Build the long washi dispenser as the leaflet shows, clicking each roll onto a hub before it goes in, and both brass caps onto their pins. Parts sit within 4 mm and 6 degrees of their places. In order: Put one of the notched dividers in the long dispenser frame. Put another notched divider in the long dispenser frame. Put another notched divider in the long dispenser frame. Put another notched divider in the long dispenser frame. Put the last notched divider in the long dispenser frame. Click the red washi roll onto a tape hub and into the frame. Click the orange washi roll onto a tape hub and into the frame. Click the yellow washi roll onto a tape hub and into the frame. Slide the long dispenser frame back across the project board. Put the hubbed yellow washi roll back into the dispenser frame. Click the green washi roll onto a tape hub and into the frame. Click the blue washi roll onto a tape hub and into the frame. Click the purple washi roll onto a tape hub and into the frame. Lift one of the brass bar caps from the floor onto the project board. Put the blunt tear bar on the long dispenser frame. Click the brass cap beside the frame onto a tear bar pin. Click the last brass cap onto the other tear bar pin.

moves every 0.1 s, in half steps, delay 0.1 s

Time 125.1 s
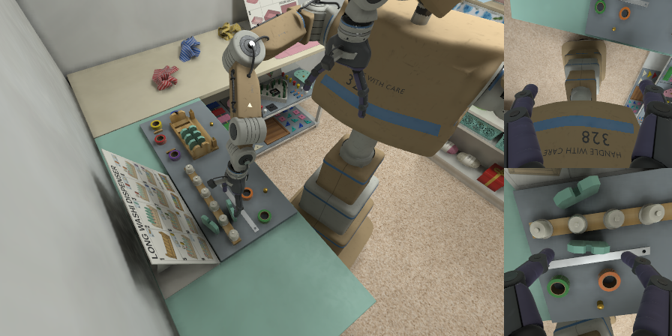C553 R484690360482598493459500591086t500449646i500551647e497591410 L550597376500600500425500566126t500575646i500426647e617528371

R502538500498502500500
R502538500e506544497
R502534502t500506500i500495500
R502528504
R504518502i500495500
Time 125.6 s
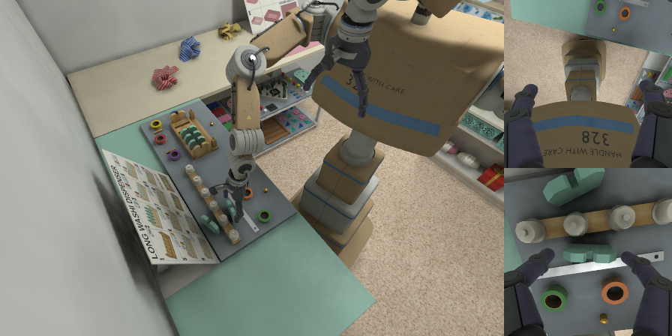C553 R484699360483598492460500591084t500450646i500550647e498598410 L550597376500600500425500566126t500575646i500426647e617528371

R504508502i500496500
hold
Rt500501500
Rt500499500i500496500
Rt500505500i500488499
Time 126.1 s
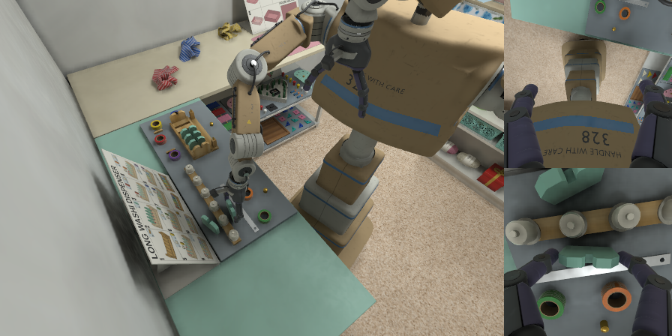C553 R484702360482598492459500591073t500455646i500545647e499600410 L550597376500600500425500566126t500575646i500426647e617528371

Rt500513499i500478497
Rt500517498i500475496
Ri500478496
Rt500519497i500476495
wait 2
R504480500t500518498
R502462502
